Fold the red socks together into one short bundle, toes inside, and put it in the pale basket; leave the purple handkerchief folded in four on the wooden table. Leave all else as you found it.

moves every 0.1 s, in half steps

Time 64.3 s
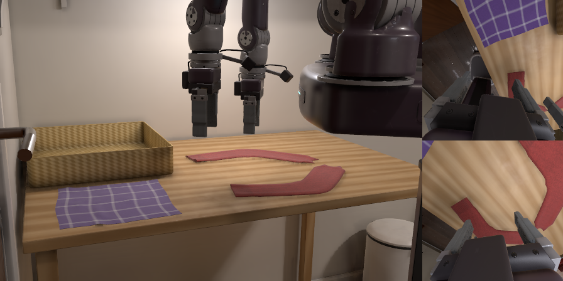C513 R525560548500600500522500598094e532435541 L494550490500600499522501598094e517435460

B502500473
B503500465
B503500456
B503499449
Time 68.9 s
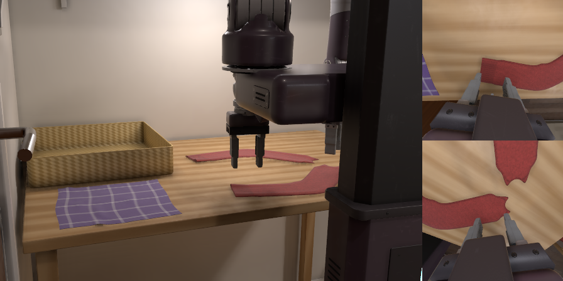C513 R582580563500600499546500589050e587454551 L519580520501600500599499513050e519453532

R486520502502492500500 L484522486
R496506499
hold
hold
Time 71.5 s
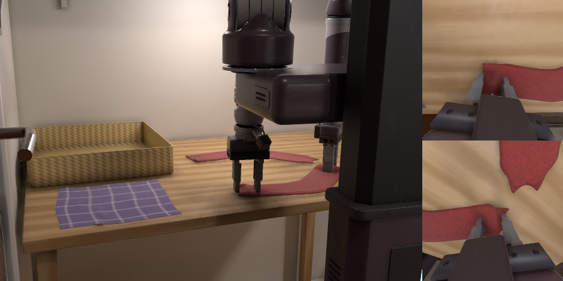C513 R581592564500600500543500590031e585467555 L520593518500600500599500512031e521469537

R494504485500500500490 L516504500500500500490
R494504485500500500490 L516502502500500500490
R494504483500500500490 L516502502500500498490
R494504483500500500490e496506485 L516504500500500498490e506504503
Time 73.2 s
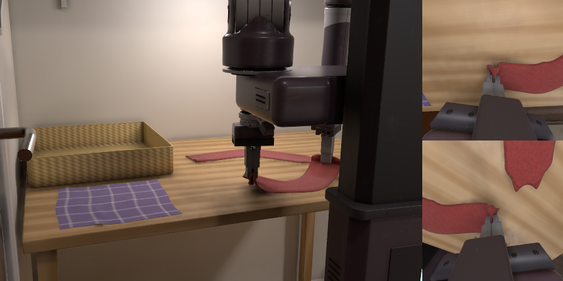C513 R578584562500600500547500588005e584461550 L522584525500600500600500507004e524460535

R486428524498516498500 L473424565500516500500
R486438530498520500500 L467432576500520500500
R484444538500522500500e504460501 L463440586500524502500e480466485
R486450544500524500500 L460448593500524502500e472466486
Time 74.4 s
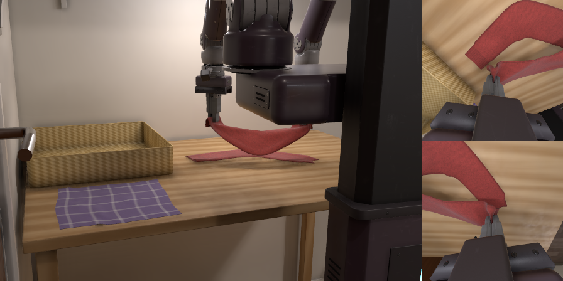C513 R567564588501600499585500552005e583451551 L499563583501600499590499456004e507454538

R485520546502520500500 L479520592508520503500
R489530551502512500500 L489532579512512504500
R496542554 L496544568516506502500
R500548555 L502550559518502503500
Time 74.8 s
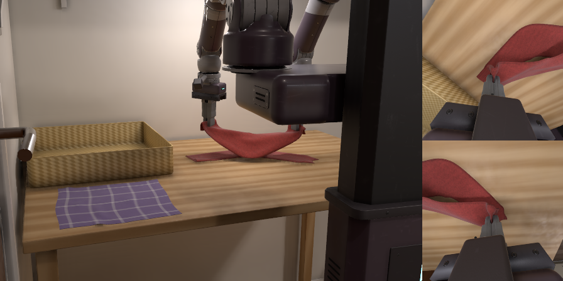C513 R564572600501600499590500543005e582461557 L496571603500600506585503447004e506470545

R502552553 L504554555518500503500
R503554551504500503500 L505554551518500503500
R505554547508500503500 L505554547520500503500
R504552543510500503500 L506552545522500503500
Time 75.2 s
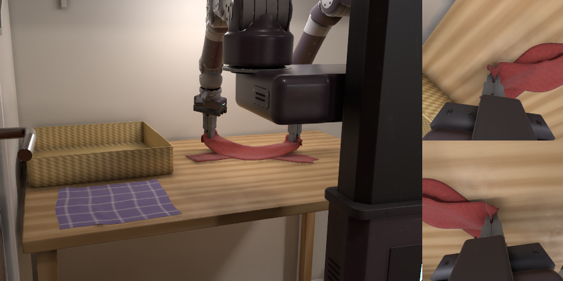C513 R565584612500600501590500543005e583477563 L496583614498598518585511448004e507484547

R503546539510500503500 L504548539520498503500
R504538531510500503500 L504540531518498503500
R501522518 L502524516
R501508504
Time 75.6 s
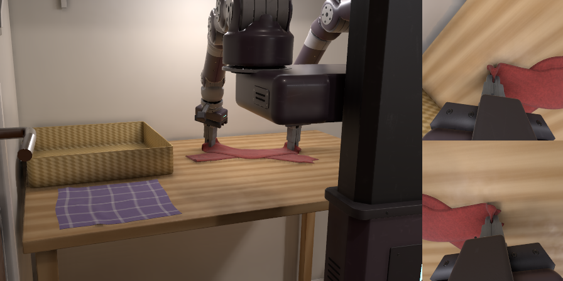C513 R565591618498600506590499543005e584487565 L497590620496596527585517450004e508495547

hold
hold
hold
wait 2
L503498496
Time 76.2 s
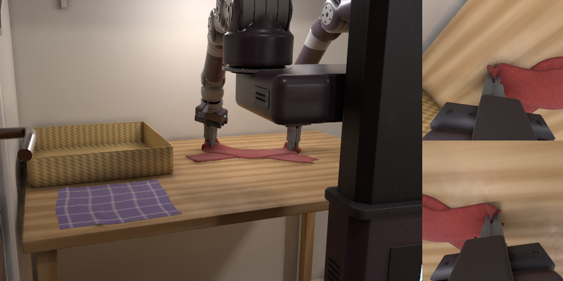C513 R565591617498600506590499543005e584487565 L497590620496596527585517450004e508495547

hold
hold
hold
R489478494500502500500
R475456490500504500500
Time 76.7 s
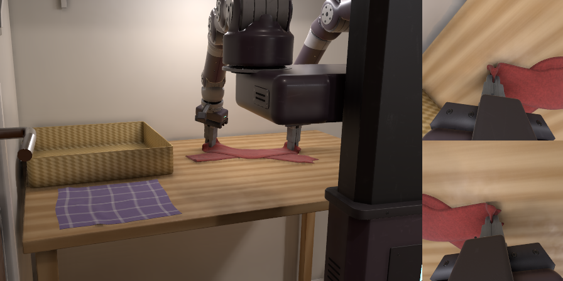C513 R564589617498600506591499543005e583486565 L497590620496596527585517450004e508495547

R454440483500506500500
R435436476500506502500
R421448472500508502500
R412468469499510504500
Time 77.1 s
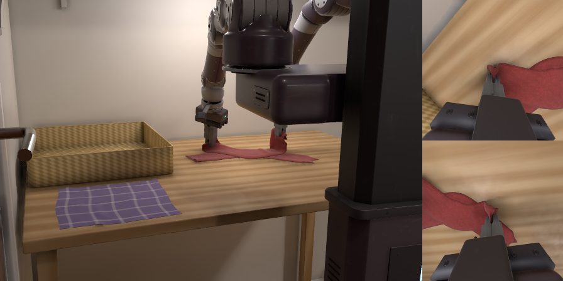C513 R551577613497600507593500538005e576476561 L497590620496596527585517450004e508495547

R409500471501510506500
R413528469505508509500
R427546473507506509500
R442550480507504507510
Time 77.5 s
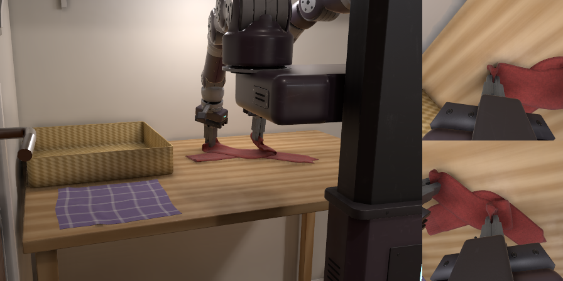C513 R533582607494599510595503532005e567482556 L497590620496596527585517450004e508495547

R464546487503502505506
R483538491502502502515
R495522495
hold
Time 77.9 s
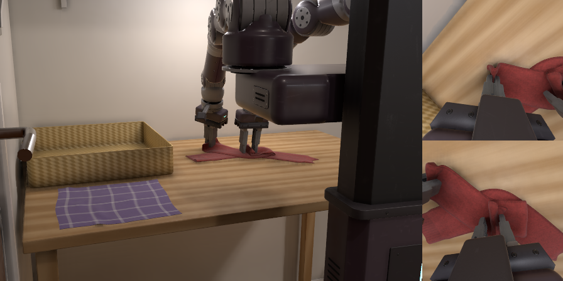C513 R527590605493599511595504531030e564490555 L497590620496596527585517450004e508495547

hold
R502496498500500502503
R506480499
R512462500500500500500
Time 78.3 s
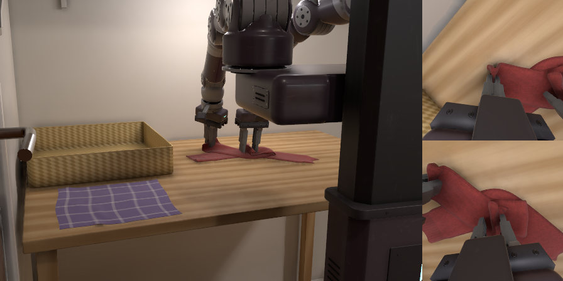C513 R527589605492599511595504531033e564488555 L497590620496596527585517450004e508495547

R525442497500506500500
R540436490498516500507
R566456475494536499500
R588486462490556497504
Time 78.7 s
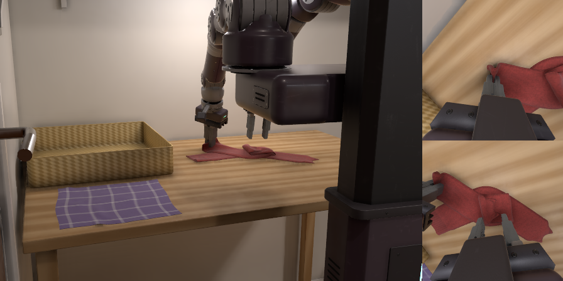C513 R536577603493599511598505518040e568473555 L497590620496596527585517450004e508495547

R597502457488564496500
R597506455488564496505
R595508455488562498500
R589508458488558498500
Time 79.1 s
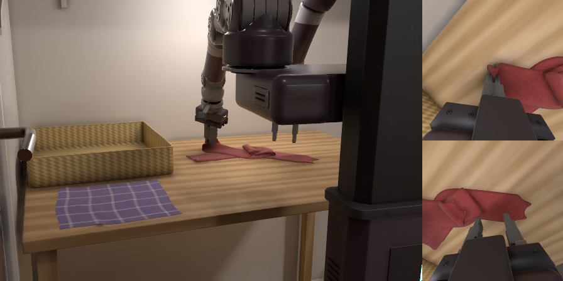C513 R556579594498600505596503472049e577466555 L497590620496596527585517450004e508495547

R569506468490544497500
R546504476494530497500
R524500487496516497500
hold
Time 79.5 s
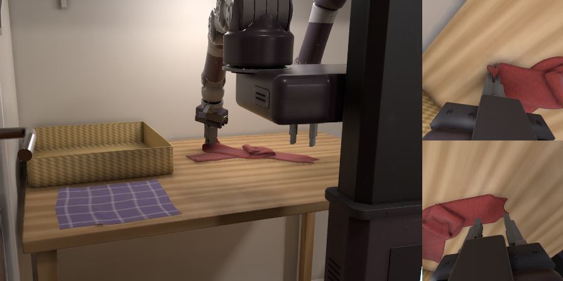C513 R567580589500600500586500449049e582464556 L497590620496596527585517450004e508495547

hold
R500500498
hold
hold
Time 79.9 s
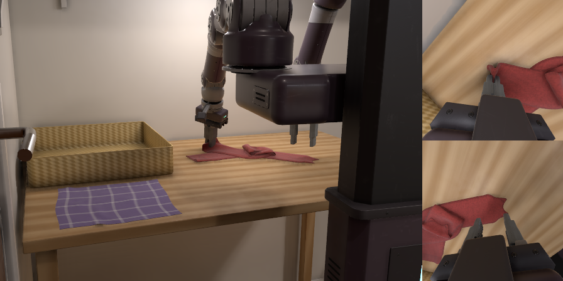C513 R567580589500600500586499449049e582464556 L497590620496596527585517450004e508495547

R504514501502498500500
R507540507502496502500
R509554509500494502500
R507550505 L500498498
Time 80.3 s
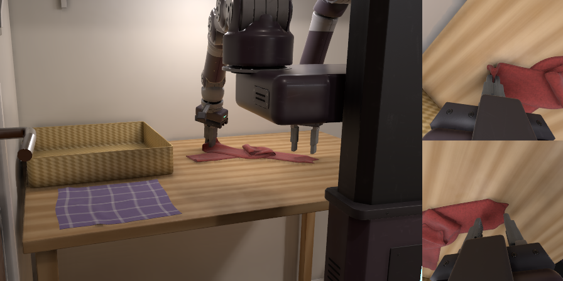C513 R568587591500600500587500451049e582470559 L497590620496596527585517450004e508495547

R504534501
R500516498
R500504498
R501506496
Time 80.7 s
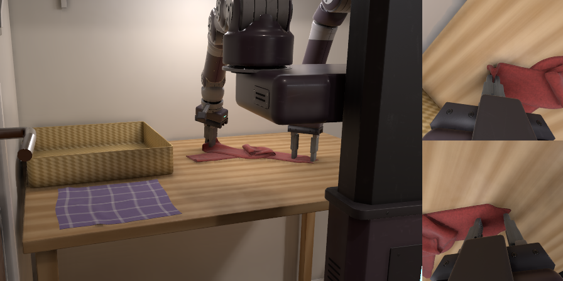C513 R569592591499600500588501452049e582475560 L497590620496596527585517450004e508495547

hold
R501504496
hold
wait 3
R496504499500500500489
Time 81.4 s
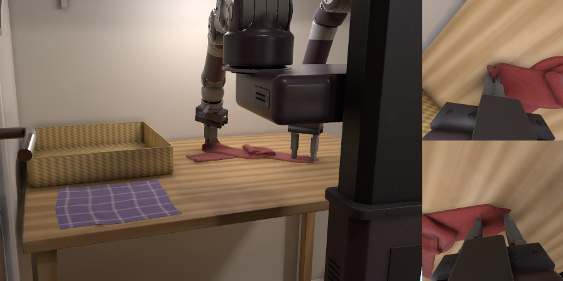C513 R569592591499600500588501452049e582475560 L497590620496596527585517450004e508495547

R490504503500500500490
R487504504500500500490
R487504504500500500490
R487506504500500500490
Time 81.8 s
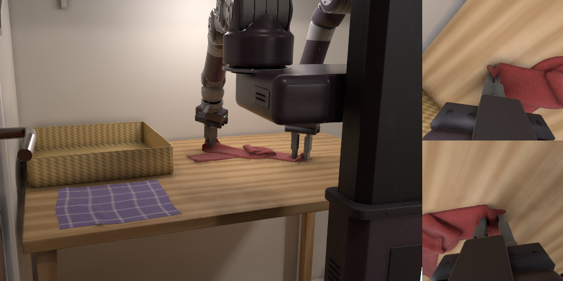C513 R566592593499600501588501452027e581475560 L497590620496596527585517450004e508495547

R487506504500500500490
R487506504498500500490
R489506505498500500491
R494506501500500500495
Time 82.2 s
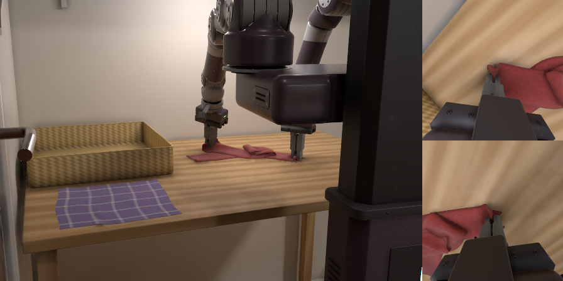C513 R564592594499600500588501452007e580477560 L497590620496596527585517450004e508495547

hold
hold
hold
R488484502500498500500
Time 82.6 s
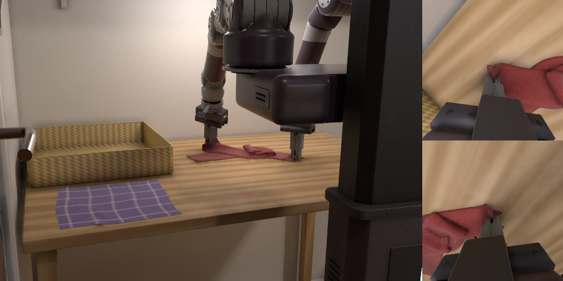C513 R563592594499600500588501452005e580477560 L497590620496596527585517450004e508495547

R473460506500496498500
R451438515500492498500
R432432521500490500500
R415446528502488500500
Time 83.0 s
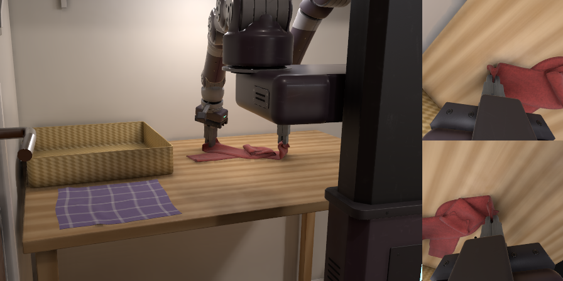C513 R554581598500600501590500456004e575471557 L497590620496596527585517450004e508495547

R404472533504486503500
R402506534511486508500
R411534532518488513500
R434548521516492512500
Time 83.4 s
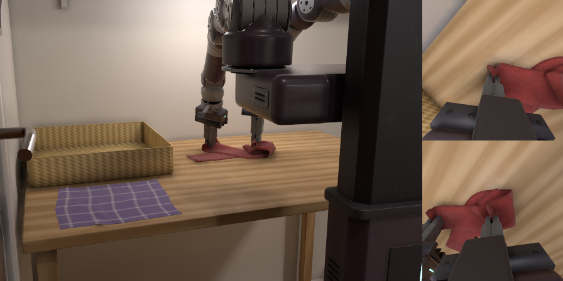C513 R531582605495599509594508466004e567481556 L497590620496596527585517450004e508495547

R458550512509496507515
R481536505
R494516501504500503517
R502496500
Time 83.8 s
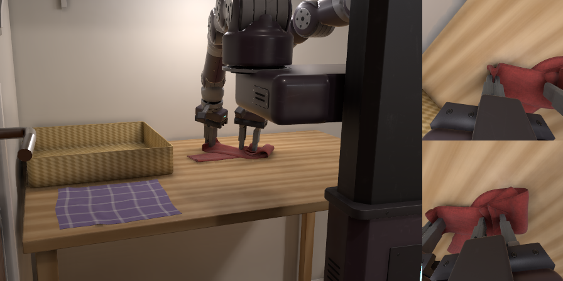C513 R527588607493599511594511467033e564490555 L497590620496596527585517450004e508495547

R508480497
R517450492
R530424488500498500504 L503494496
R558428476496486497500 L513476492498500500500
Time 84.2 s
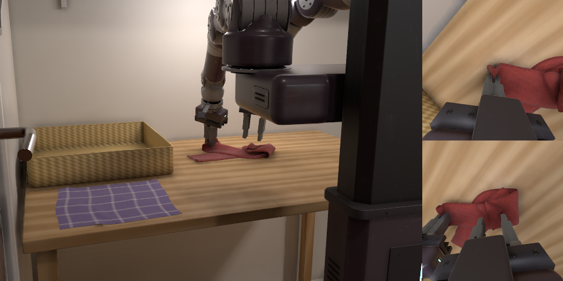C513 R532577605492599512595511469037e566478555 L497590620496596527585517450004e508495547

R586452464495474495503 L528454486494498499500
R601468460495472493500 L548436479490494499500
R607474459495470493503 L565426471486492496500
R607478459493470493500 L580434465487492494500
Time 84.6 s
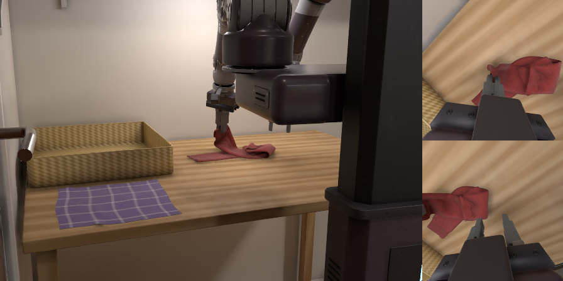C513 R553571597494600507599507490043e576462554 L508576615497598520587512453004e513481547

R607480457493470493504 L591450459487492494500
R605480457493470491500 L599478456487490494500
R605478459495472491500 L602502454487490494500
R600478462495472493500 L597528455486490496500
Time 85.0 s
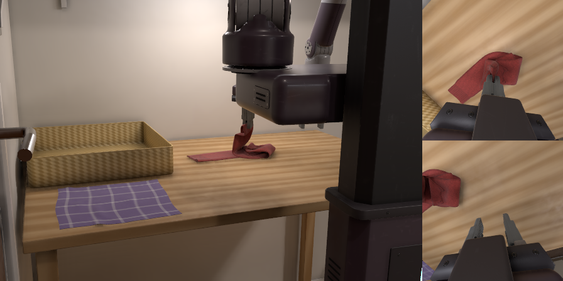C513 R575566588497600503599503512047e588452552 L529573607499599512591505458004e524472546

R590482464495474493503 L586544462488492496500
R567488471495482493500 L563554473494494497500
R541490482497488495500 L539554481498496498511
R520494491 L520540489
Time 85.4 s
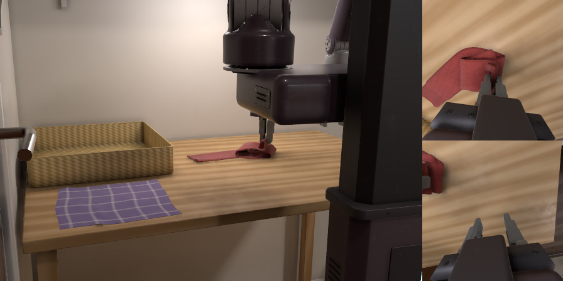C513 R588564584499600501597501524050e596447550 L541584602500600507592503462015e532480546

L507522493500500498521
L501504496
L498486500
L490454501
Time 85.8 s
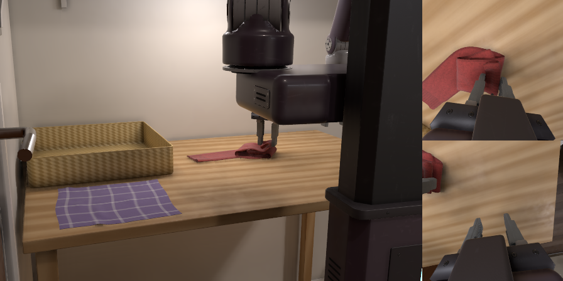C513 R588564584500600500597500524050e596447550 L541585601500600507592502462033e533481546

L476430501500498500504
L443442492498480500500
L410472483496458499504
L394498481494448499500
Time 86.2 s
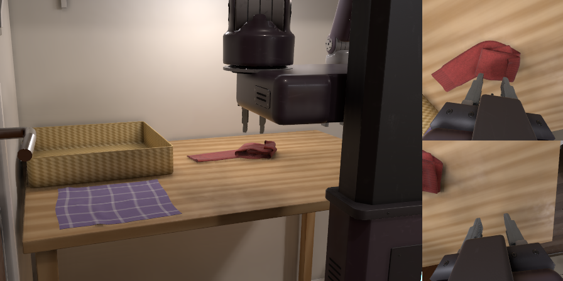C513 R588564584500600500597500524050e596447550 L527575600500600506598502481041e526471545

R498498498 L390510480494448497504
L390516476494448499500
L390516476496446499503
L394514477496448499500
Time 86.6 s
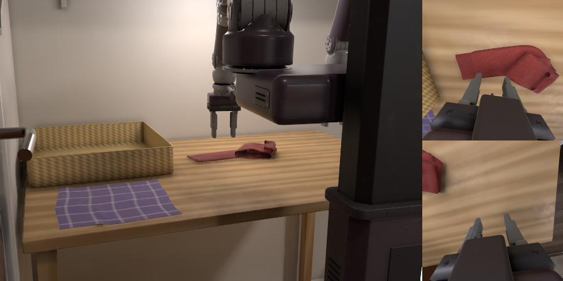C513 R588564584500600500597500524050e596447550 L507578596500600502599500515048e512471545

L402512480496452499500
L425508485498464502500
L453506489498478502500
L479502493500490500500
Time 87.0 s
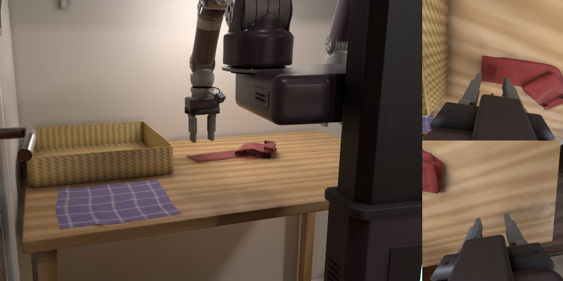C513 R588564584500600500597500524050e596447550 L490580593500600500591500542048e502474544

L492498497500496500503
L500498498
hold
hold
hold
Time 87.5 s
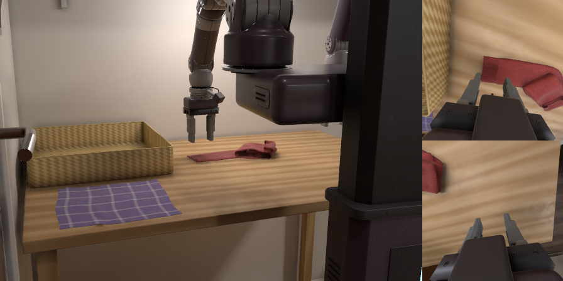C513 R588564584500600500597500524050e596447550 L490580593500600500590500543051e502474544

L501514496
L503544492
L505560493
L503554494
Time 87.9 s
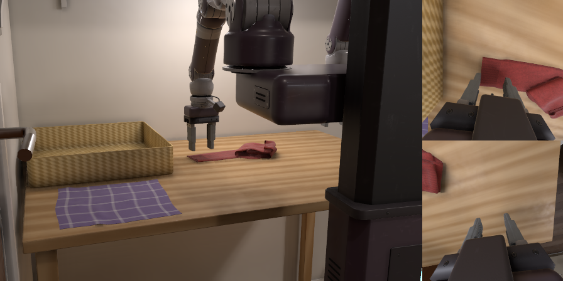C513 R588564584500600500597500524050e596447550 L490588592500600499590500543051e502480545

L500536498502500500500
L500520498
L500506498
L501506496500500500497
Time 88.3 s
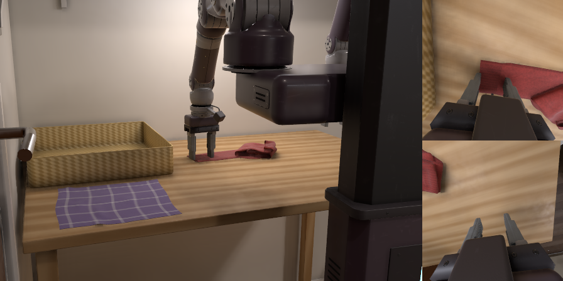C513 R588564584500600500597500524050e596447550 L490593592500600500590500543051e502485545

L501506496500500500496
hold
L503506496
hold
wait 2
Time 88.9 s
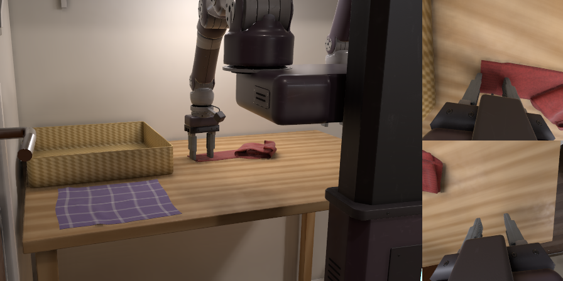C513 R588564583500600500597500524050e596447550 L490594592499600500590501543047e502485545

L501506496500500498503
hold
hold
L506506499500500500490
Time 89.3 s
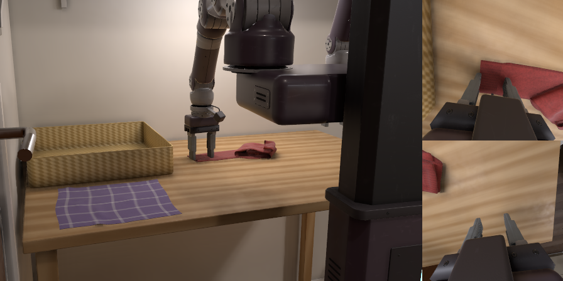C513 R588564583500600500597500524050e596447550 L490593592500600500590500543050e502485545

L512506502500500500490
L516506502500500498490
L516506502500500498490
L514506502500500500490
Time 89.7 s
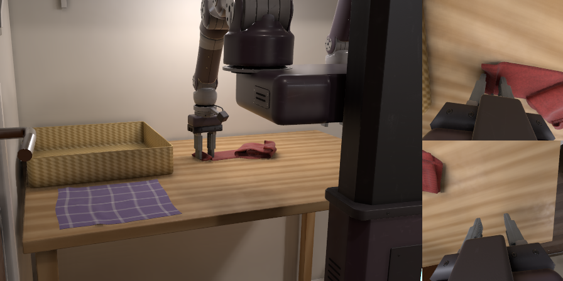C513 R588564583500600500597500524050e596447550 L493594593499600500590500543027e503486546

L516506502500500500490
L516506502500500498490
L514506502500500498490
L510506499500500498492
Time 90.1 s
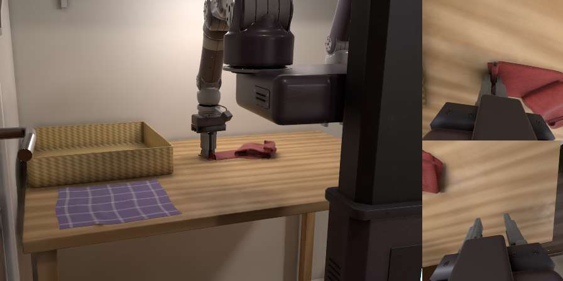C513 R588564583500600500597500524050e596447550 L496593595500600501590500543009e505486546

L505506497500500500494
hold
hold
L510484499
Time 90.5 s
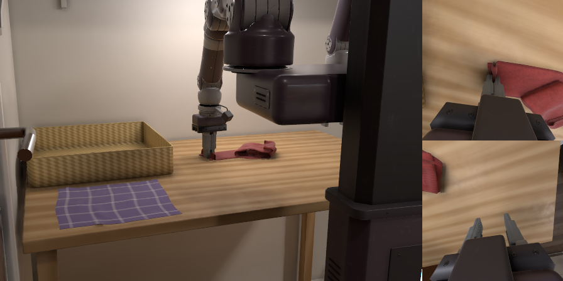C513 R588564583500600500597500524050e596447550 L496593595499600501590500543005e505486546

L522460503498502498500
L537432509500504498490
L551418511500504498500
L568424520502506498500
